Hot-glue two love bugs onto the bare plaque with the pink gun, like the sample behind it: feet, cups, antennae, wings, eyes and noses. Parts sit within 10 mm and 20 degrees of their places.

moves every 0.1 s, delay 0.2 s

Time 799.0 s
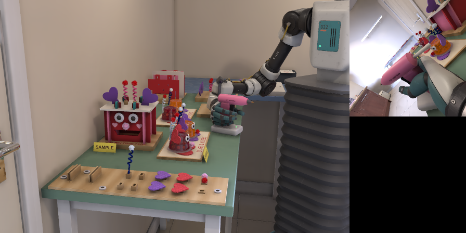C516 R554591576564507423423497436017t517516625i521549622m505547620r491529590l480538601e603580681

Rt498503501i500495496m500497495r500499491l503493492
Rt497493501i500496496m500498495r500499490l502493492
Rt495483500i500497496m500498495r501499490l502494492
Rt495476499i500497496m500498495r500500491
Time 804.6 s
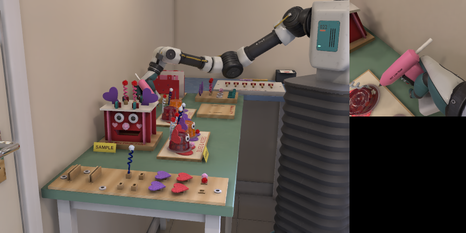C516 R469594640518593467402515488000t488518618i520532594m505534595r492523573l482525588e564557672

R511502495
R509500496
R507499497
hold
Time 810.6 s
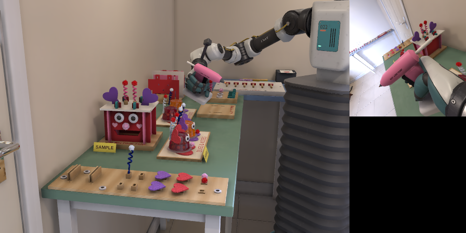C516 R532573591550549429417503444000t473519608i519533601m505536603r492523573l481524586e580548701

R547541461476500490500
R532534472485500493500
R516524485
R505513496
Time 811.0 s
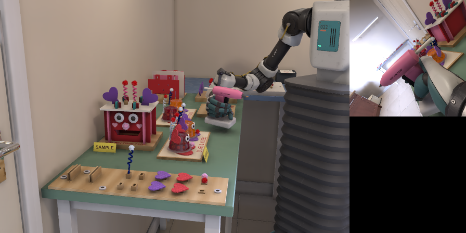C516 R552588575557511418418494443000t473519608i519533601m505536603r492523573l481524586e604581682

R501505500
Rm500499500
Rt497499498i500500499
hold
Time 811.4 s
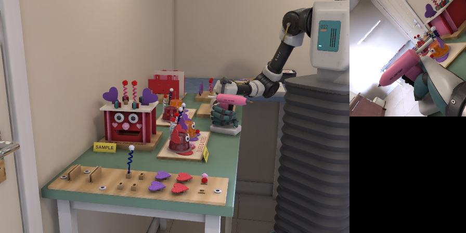C516 R553591574557509418418494443000t475520609i519533601m505536603r492523573l482525586e606582680

R501503500501500500500t498499499r500500497l501499498
Rt499500500i500500501r500500499l500500499
Rt499499500i500501501m500502500r499501501l499501501
Rt498497500i500503502m500504501r499503501l499502501
R501502499t501491503i501510508m499510506r498505506l499507505
Rt517473510i502535521m499536518r496536536l499539522
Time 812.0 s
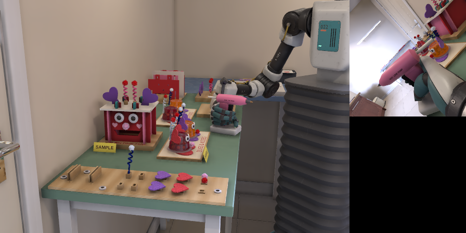C516 R553591574557509418418493443000t475520610i519533601m505535603r492523574l480526587e606582680

R497500504t531469510i501538521m497540519r497564543l497563519
R487496519t536475506i500537513r497555532l497550511
R476492536t529490502i500524504m501522505r499528510l497523500
R469489546t512503503i500516501m501514502r500511502l497510498
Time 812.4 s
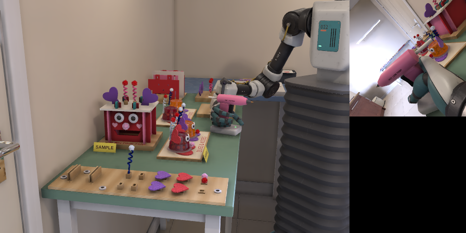C516 R553592575557510418418494443055t492495620i521564622m503567620r488556611l478563610e606582680

R471488543t501510503i500509500m501510501r500507501
R482491527t497512502i500505500m501505500l498506499
Rt498511501r500503500
Rm500501500
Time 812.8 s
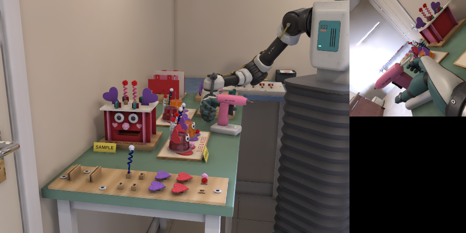C516 R541588591557510418418494443083t516493624i521590626m504591625r488591622l473592608e592565696

hold
hold
Ri499502500m500498500
Rt500496500i498506500m500482495r500489499l500499500
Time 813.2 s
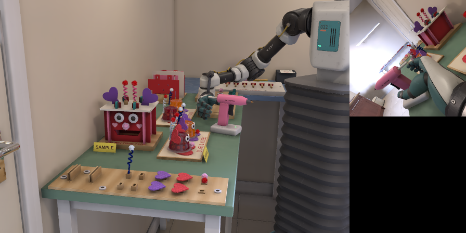C516 R541588592557510418418494443076t515501625i521592626m504592625r488592622l473592608e592565696

Rt500491499i496510499m501462478r500469489l503476502
Rt500489498i495511498m502459460r502450461l506452486
Rt500491498m502473458r502463453l506453462
Rm501490477r502484460l503475452
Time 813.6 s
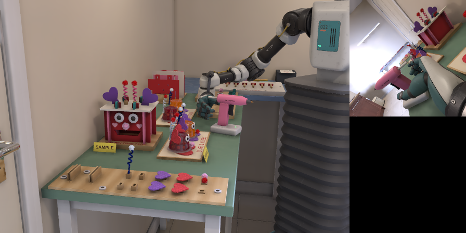C516 R541588592557510418418494443071t515495624i518600625m505561611r488568615l475575611e592565696

hold
Rm500499495l500502487
Rr500500498
R492494503503501502500t501515502i500493502l500501498
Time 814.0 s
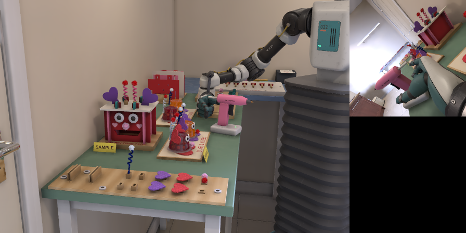C516 R541588592557510418418494443072t515488623i515606624m506544579r490541568l478538562e592565696

R469480517513502506500t501518502i500489502l500500499
R444466530524504511500t500516501i500486501
R427458541531507517500t500512500i500488500
R423459544533510521500t500513500i500490500
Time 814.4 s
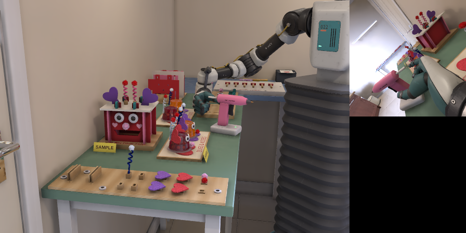C516 R534584596555520419418496443052t516502625i515596626m506543574r490541566l478539560e589561698

R423464547532513523500t500515500i500489500
R427481550529517520500t500512500i500489500
R430501554524521516500t500509500i500489500
R437526552519525510500t500508500i500488500
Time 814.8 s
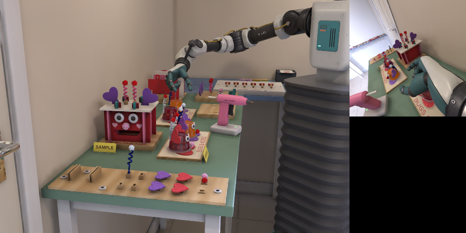C516 R500572616529568433410494456026t515520625i515579626m506543574r490541566l479539560e575532705

R443546547514527505500t500501499i500496499
R452564537511528499500t501515496i502483496m500500498r500500498l500500498
R459575528509528495500t500503499i500495499m500501500r500500499l500500499
R471570514507523494500t501516496i502483496m500500499r500500498l501500498
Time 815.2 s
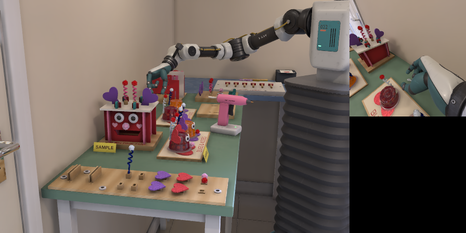C516 R479583633504582442402492481015t515526624i515570625m506543574r490541566l479539560e575543701

R486551501505514496500t499495502i498504502m500500501r500500501l501500501
R497527494t500505499i500495499m500500499r500500499l501500500
R503511494t499491502i498508502m500500501r500500501l500500501
hold
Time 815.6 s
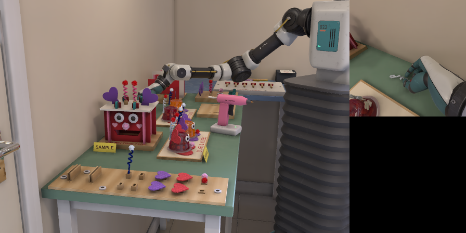C516 R468605639496586449400499506002t515535623i516560624m506543573r490540565l479539559e575564681

Rt499492502i499507502
Rt499493502
Rt499500502i500498501
R501502498t499503501i500495500
R501502497t499504500i501493500
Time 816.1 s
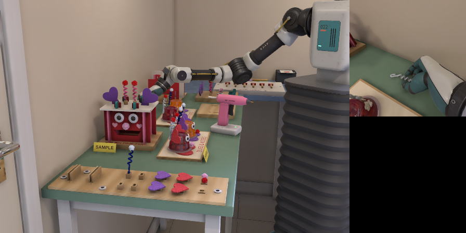C516 R468607638495586449400498506009t516530624i515565626m506543574r490540566l479539559e575565679

Ri500496499
R501501497t500511497i502491497m500500499r500500499l500500499
R501492498t500516495i502486495m500500497r500500497l501500497
R501480498t501518494i503485494
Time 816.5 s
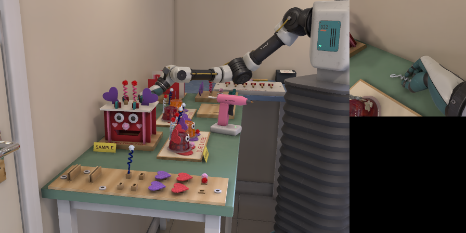C516 R468606638495586449400498506004t516532625i516559626m506543574r490540566l479539559e574565678

R501479499t501514495i502488495m500500497r500500497l501501497
Rt500508498i501493498m500500497r500500497
Rt500506498i500495498m500500497l500500498
R502498499m500500497r500500497l500500498
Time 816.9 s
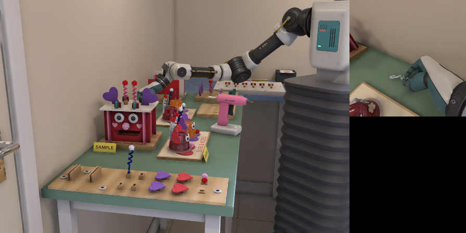C516 R468602638495586450400499506000t516536624i517556625m506543571r490540563l479539556e574564680

Ri501494498m500500497l500500498
Rm500500497r500501497l500501498
R503492499505498504500
R506479497515492512500t501505499i501495499m500501498l500501499
